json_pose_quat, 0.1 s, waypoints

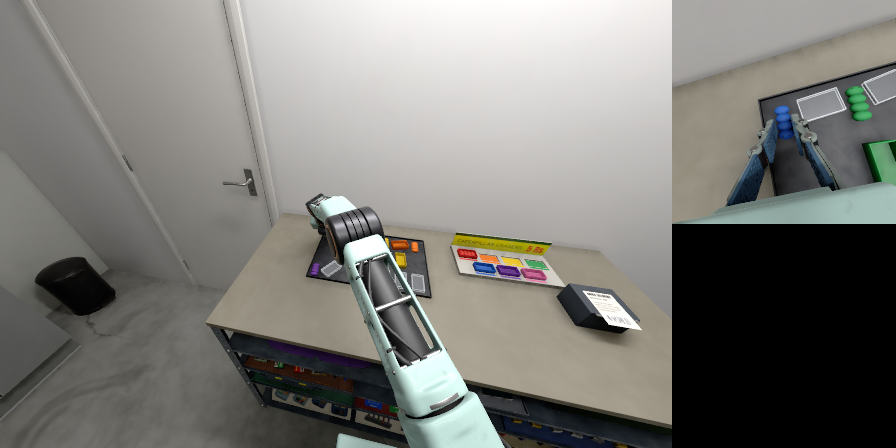R 763 320 31, 53 -2 -85, -3 -100 0, 26. Base. Camera 6 151 665, 79 15 -60, 18 -98 0
{"arm": {"position": [0.763, 0.320, 0.031], "rotation": [0.004, 0.961, -0.015, 0.277], "gripper": 0.026}, "base": [0.000, 0.000, 0.000]}

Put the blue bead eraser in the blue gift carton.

{"arm": {"position": [0.763, 0.320, 0.037], "rotation": [0.002, 0.961, -0.010, 0.275], "gripper": 0.022}}
